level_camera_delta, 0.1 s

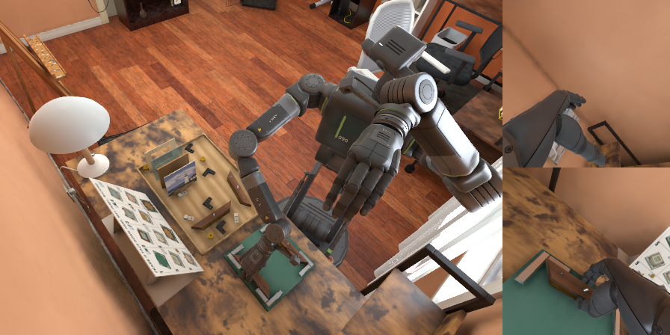R 101 1103 335, 3 100 0, -76 2 -65, 24, tips 15 27 124, 23 66 125, 6 66 125, -10 42 56, -22 41 51. L 185 435 266, -33 81 -49, 45 59 67, 96, tips 15 12 123, 21 -106 124, 4 -106 125, -13 -107 122, -28 -104 102. Base. Camera 1145, 7 81 59, 100 -8 0

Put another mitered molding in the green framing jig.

R500500500500500500504t500498500i500503500m500503500r500500500l501500500 L500500500 B500500500
